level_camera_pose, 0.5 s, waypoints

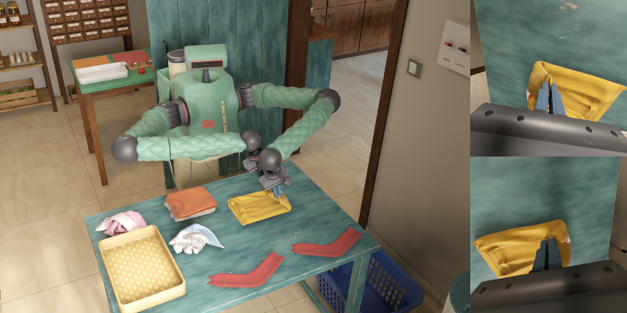R 110 1185 1679, 26 96 7, 87 -26 42, 3. L 167 1185 1564, 19 96 18, -88 25 -40, 4. Base. Camera 1282, 0 54 84, 100 1 0
R528796670526596507587474542003 L542796641519596518412525460004 B500500500

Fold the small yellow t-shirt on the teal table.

R517797665530595509586469541000 L531798637523595520413530461000
